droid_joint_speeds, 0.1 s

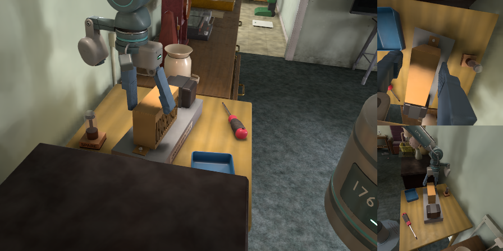R joints 39 48 87 0 45 93, 517 -391 145, -1 0 -100, 75 -66 -1, 75. Torso joints 265. Base. Camera 672 227 519, -36 -75 -56, -92 39 7

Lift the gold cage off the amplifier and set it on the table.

[-0.01, 0.15, 0.04, 0.00, -0.19, 0.01, 0.16, 0.000, 0.000, 0.000, 0.00]
